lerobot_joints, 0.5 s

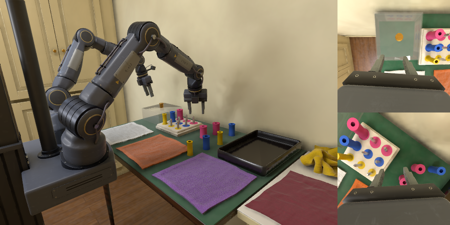R joints -16 48 -16 73 6 46 -40, 635 -123 122, 26 22 -94, 65 -76 0, 54. L joints -6 34 -9 79 -16 52 -1, 595 256 178, 26 -2 -97, -9 -100 0, 53. Torso joints 494. Base. Camera -96 -868 412, 57 77 -27, 79 -61 -7
{"right_j1.pos": -15.6, "right_j2.pos": 48.1, "right_j3.pos": -16.3, "right_j4.pos": 73.0, "right_j5.pos": 5.8, "right_j6.pos": 45.6, "right_j7.pos": -40.4, "right_grip.pos": 49, "left_j1.pos": -5.5, "left_j2.pos": 33.7, "left_j3.pos": -9.3, "left_j4.pos": 79.3, "left_j5.pos": -15.7, "left_j6.pos": 52.2, "left_j7.pos": -1.4, "left_grip.pos": 48, "t1.pos": 493.6, "forward.pos": 0.0, "left.pos": 0.0, "turn_left.pos": 0.0}

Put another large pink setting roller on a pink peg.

{"right_j1.pos": -9.2, "right_j2.pos": 46.1, "right_j3.pos": -16.0, "right_j4.pos": 78.0, "right_j5.pos": 7.7, "right_j6.pos": 42.0, "right_j7.pos": -48.5, "right_grip.pos": 49, "left_j1.pos": -5.5, "left_j2.pos": 33.7, "left_j3.pos": -9.4, "left_j4.pos": 79.2, "left_j5.pos": -15.7, "left_j6.pos": 52.2, "left_j7.pos": -1.4, "left_grip.pos": 48, "t1.pos": 493.3, "forward.pos": -0.1, "left.pos": -0.1, "turn_left.pos": 0.0}
